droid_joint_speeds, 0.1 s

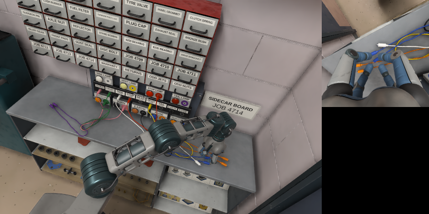R joints 4 43 55 47 1 75 -70, 586 -412 784, 3 -4 -100, 93 37 2, 33, tips 0 -26 157, 23 0 158, 0 26 157, -22 0 158. Torso joints 439. Base. Camera -58 -232 1644, 70 12 -70, 30 -94 14

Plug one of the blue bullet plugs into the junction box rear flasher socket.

[0.73, -0.86, 0.42, -0.71, 0.14, 0.46, 0.18, 0.79, 0.000, 0.000, 0.000, 0.000, 0.000, 0.000, 0.000, 0.000, 0.000, 0.000, 0.000, 0.000, 0.000, 0.000, 0.000, 0.00]
